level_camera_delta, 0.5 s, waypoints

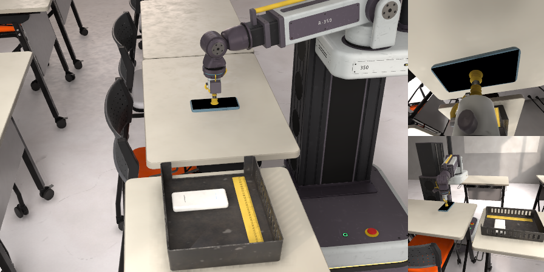R 17 827 1573, 0 100 0, 99 0 11, 0. Camera 1627, -1 51 86, 100 2 0

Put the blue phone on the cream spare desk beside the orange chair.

R503562542501500500500
